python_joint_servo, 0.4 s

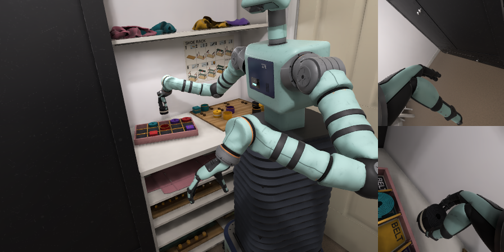R joints 12 46 20 88 45 -106 87, 418 -626 121, -1 0 -100, 34 -94 0, 51, tips 13 8 105, 19 71 106, 3 71 105. L joints 10 55 -7 130 68 -98 69, 417 309 163, 0 0 -100, -100 0 0, 81, tips 13 10 103, 18 -89 104, 3 -90 105. Torso joints 270. Base. Camera 554 799 590, -18 -90 -40, -97 24 -9
right.servo_j([0.211, 0.809, 0.341, 1.536, 0.789, -1.846, 1.518])
right.gripper.move(0.051)
right.move_thumb(0.013, 0.008, 0.105)
right.move_index(0.019, 0.071, 0.106)
right.move_middle(0.003, 0.071, 0.105)
left.servo_j([0.178, 0.963, -0.118, 2.269, 1.178, -1.709, 1.196])
left.gripper.move(0.081)
left.move_thumb(0.013, 0.010, 0.103)
left.move_index(0.018, -0.089, 0.104)
left.move_middle(0.003, -0.090, 0.105)
torso.move(0.270)
base.move(0.000, 0.000, 0.000)

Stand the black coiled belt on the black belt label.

right.servo_j([0.444, 0.829, 0.141, 1.305, 0.760, -1.620, 1.295])
right.gripper.move(0.036)
right.move_thumb(0.014, 0.032, 0.101)
right.move_index(0.018, 0.054, 0.103)
right.move_middle(0.003, 0.063, 0.104)
left.servo_j([0.177, 0.964, -0.117, 2.270, 1.179, -1.709, 1.196])
